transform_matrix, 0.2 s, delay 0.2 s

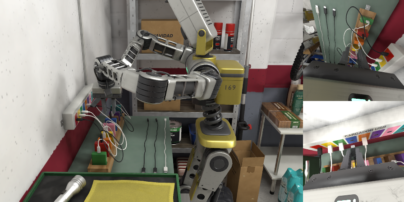R 537 40 241, 64 2 -76, 4 -100 0, 15. L 435 180 266, 1 -20 -98, 100 5 0, 25. Base. Camera 197 1208 703, 6 -93 -35, -100 -6 0
right matrix: 0.764 0.039 0.644 0.537 0.032 -0.999 0.023 0.040 0.645 0.003 -0.764 0.241; gripper: 0.015
left matrix: -0.048 0.999 0.009 0.435 0.978 0.048 -0.204 0.180 -0.204 -0.001 -0.979 0.266; gripper: 0.025
base: 0.000 0.000 0.000

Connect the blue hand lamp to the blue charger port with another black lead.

right matrix: 0.762 0.042 0.646 0.539 0.033 -0.999 0.026 0.040 0.646 0.002 -0.763 0.229; gripper: 0.000
left matrix: -0.046 0.999 0.010 0.434 0.983 0.047 -0.176 0.187 -0.176 0.001 -0.984 0.267
